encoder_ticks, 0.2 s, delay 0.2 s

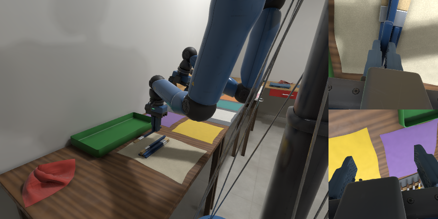R joints -4 -3 128 -1 -107 -87, 444 -196 233, 30 0 -95, 95 1 30, 94. L joints -32 11 87 0 -97 -59, 441 -12 95, 1 0 -100, -100 2 -1, 11. Torso joints 776. Base. Camera -2 626 456, 50 -80 -32, -84 -54 4
2005,2011,3504,2036,825,1058,94,1679,2172,3038,2044,940,1381,11,776,0,0,2048

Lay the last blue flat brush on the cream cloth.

2005,2012,3503,2036,825,1058,94,1631,2175,2991,2050,977,1441,0,776,0,0,2048
